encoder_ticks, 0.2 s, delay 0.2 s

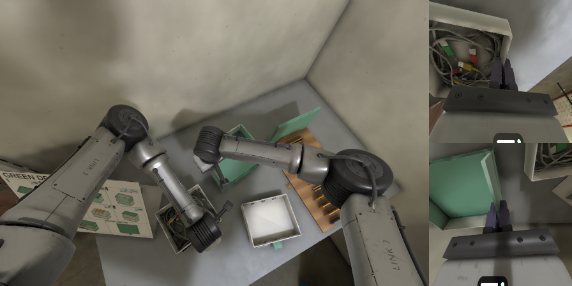R joints 70 3 -101 91 70 -79 38, 412 93 172, -1 0 -100, -80 60 1, 3. L joints 66 15 -126 126 44 -74 88, 208 44 97, 0 0 -100, -61 -79 0, 3. Torso joints 589. Base. Head 17 66. Camera 217 18 816, 39 12 -91, 30 -95 0
2850,2087,903,3085,2849,1146,2483,3,2795,2221,615,3484,2549,1201,3045,3,589,0,0,2048,2245,2797

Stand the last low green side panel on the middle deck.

2821,2078,892,3028,2829,1174,2458,0,2795,2219,615,3484,2552,1198,3046,0,589,0,0,2048,2245,2797
